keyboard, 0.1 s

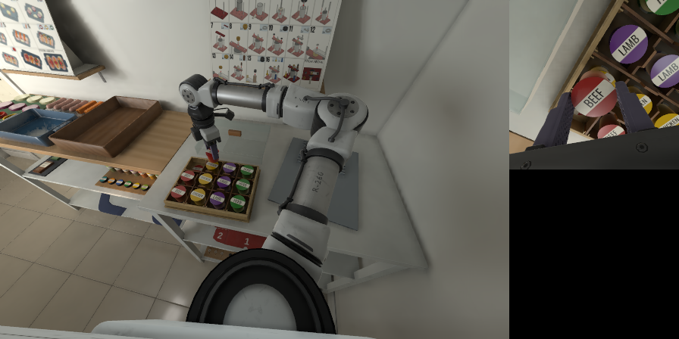R -156 429 459, 1 100 0, 56 0 -83, 48. Base. Camera 534, 0 76 65, 100 0 0

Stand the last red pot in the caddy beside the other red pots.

> a20 x2
